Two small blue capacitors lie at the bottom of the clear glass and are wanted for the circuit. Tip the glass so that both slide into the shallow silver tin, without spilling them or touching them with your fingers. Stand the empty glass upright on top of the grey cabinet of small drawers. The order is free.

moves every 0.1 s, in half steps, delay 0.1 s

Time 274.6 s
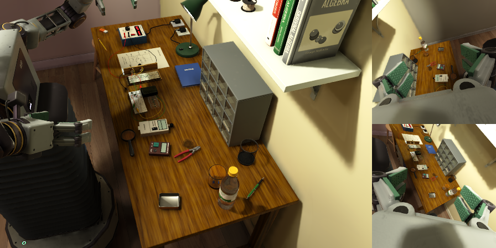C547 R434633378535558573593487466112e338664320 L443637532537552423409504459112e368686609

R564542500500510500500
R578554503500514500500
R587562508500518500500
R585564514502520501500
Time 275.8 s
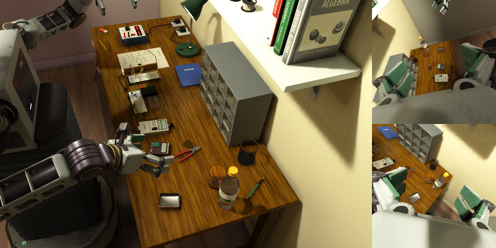C547 R484674390563558551568491427112e356657319 L443637532537552423409504459112e368686609

R547550535503528499500
R541548534503526499500
R538546534503526499500
R538546534502526501500
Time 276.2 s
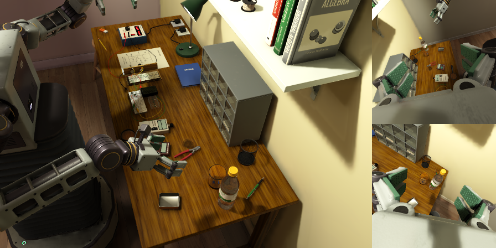C547 R494686397572558539552492415112e367658319 L443637532537552423409504459112e368686609

R539548537504528502500
R539552537504530502500
R540554540503532499500
R541556543503534499500e595582538
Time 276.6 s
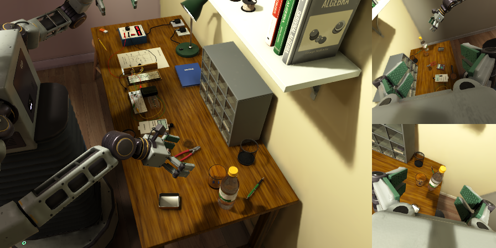C547 R503698404577559525534495406112e383669321 L443637532537552423409504459112e368686609

R540560547503538499500e600570550
R540560551502540501500e601556557
R538564552502540501500e602548569
R535562553502540501500e595550577
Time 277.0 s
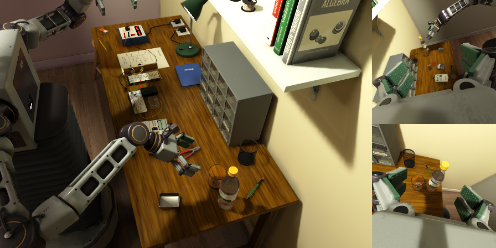C547 R511710412580559507512496401112e402683330 L443637532537552423409504459112e368686609

R533562552504540502500e588558586
R530562550504540502500e578556590
R527564547504540502500
R524564547502540501500
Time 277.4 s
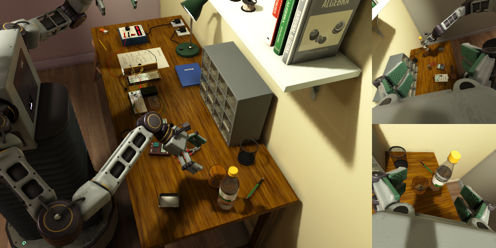C547 R519724423578561485483498401112e420694347 L443637532537552423409504459112e368686609

R522564548502540501500e557534604
R520564547504540502500e556512603
R516562545504540500500e550498600
R512562541502538501500e545494602
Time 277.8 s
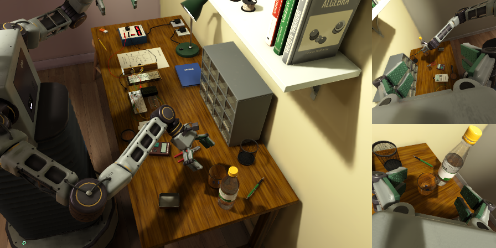C547 R524739433570563465455499410112e432701367 L443637532537552423409504459112e368685609

R508556536502534501500e536492597
R505546528502528501500e526494582
R501534519504520502500e517494561 L496496498
R499522511502514501500e509496541
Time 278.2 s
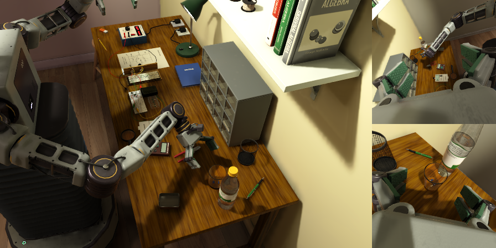C547 R527753442557563448433500426112e440699386 L443638532537552423409504459112e368685609

R497508505502508501500e506496526
R497504501
hold
hold
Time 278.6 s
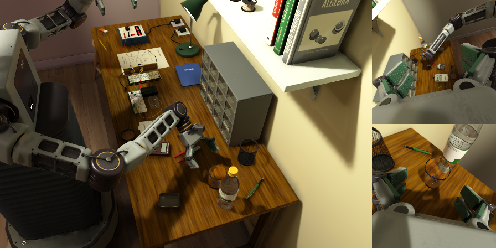C547 R527755443554564445429500430112e442698391 L443637532537552423409504459112e368686609

hold
hold
hold
R497494496
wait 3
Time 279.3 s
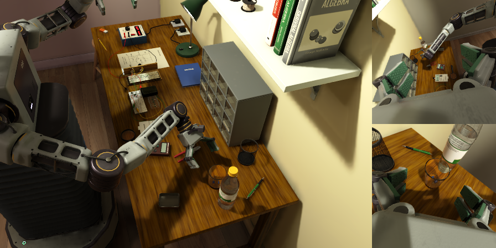C547 R527755443554564446429500429112e442698391 L443637532537552423409504459112e368686609

R501500494
R507506488e503492504
R515518476e504484502
R525526466e506482506
R533536461e502492505
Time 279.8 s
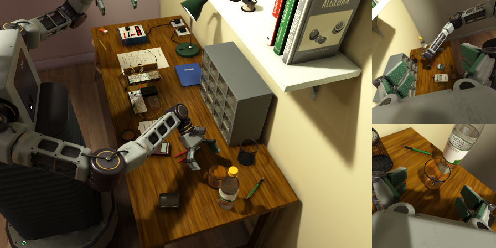C547 R529757440554564446429500429112e442696391 L443637532537552423409504459112e368686609

R537540456e501502510
R533540461
R528532470500498500488
R519522478
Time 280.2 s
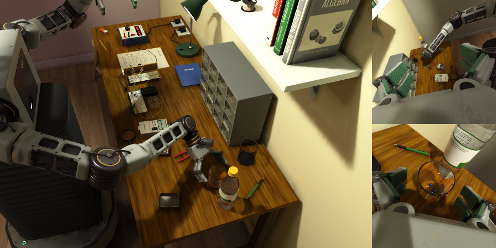C547 R536765432554564445429500430112e442696391 L443637532537552423409504459112e368686609

R510512485
R504502493
hold
hold
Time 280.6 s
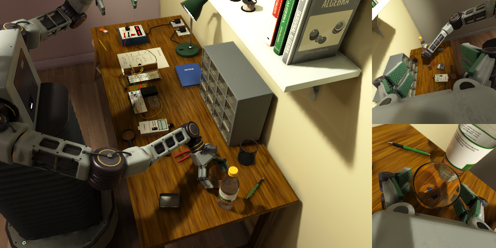C547 R540769429554564446429500429100e442697392 L443637532537552423409504459112e368686609

R498496499501500498460
R499498497501500498460
R497498496500500500460
R496498498500500500467
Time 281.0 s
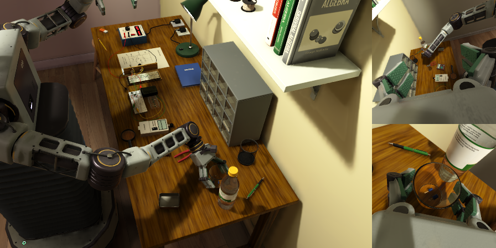C547 R540769429555564446429500429080e442697392 L443637532537552423409504459112e368686609

hold
R498496499
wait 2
R497488501
R494478503
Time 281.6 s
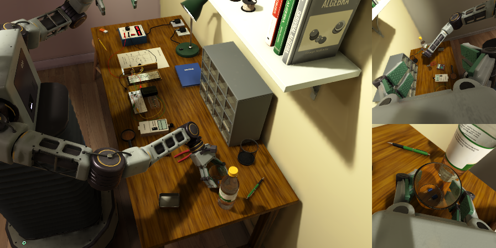C547 R540769429554564446429500429071e442697392 L443637532537552423409504459112e368686609

R485462506505504503500
R473450508512508504500
R451442510517514507500
R429444509522518510500
